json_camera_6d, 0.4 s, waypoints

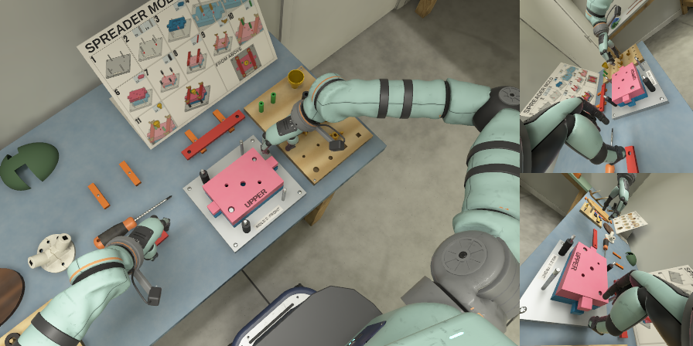R 40 -53 934, -2 33 94, -98 17 -8, 21, tips 13 16 104, 13 63 106, 5 36 62. L -194 132 816, 0 34 94, -33 89 -32, 27, tips 13 -12 105, 13 -67 105, 6 -37 62. Base. Camera 959, 0 -34 -94
{"right": {"position": [0.040, -0.053, 0.934], "rotation": [0.181, 0.928, -0.326, -0.983, 0.165, -0.076], "gripper": 0.021, "thumb": [0.013, 0.016, 0.104], "index": [0.013, 0.063, 0.106], "middle": [0.005, 0.036, 0.062]}, "left": {"position": [-0.194, 0.132, 0.816], "rotation": [0.945, 0.307, -0.110, -0.326, 0.888, -0.323], "gripper": 0.027, "thumb": [0.013, -0.012, 0.105], "index": [0.013, -0.067, 0.105], "middle": [0.006, -0.037, 0.062]}, "base": [0.000, 0.000, 0.000]}

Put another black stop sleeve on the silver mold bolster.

{"right": {"position": [0.104, -0.187, 1.004], "rotation": [0.184, 0.927, -0.326, -0.983, 0.178, -0.047], "gripper": 0.022, "thumb": [0.013, 0.016, 0.104], "index": [0.012, 0.063, 0.106], "middle": [0.005, 0.037, 0.062]}, "left": {"position": [-0.194, 0.132, 0.817], "rotation": [0.945, 0.307, -0.109, -0.326, 0.888, -0.323], "gripper": 0.027, "thumb": [0.013, -0.012, 0.105], "index": [0.013, -0.067, 0.105], "middle": [0.006, -0.037, 0.062]}, "base": [0.000, 0.000, 0.000]}
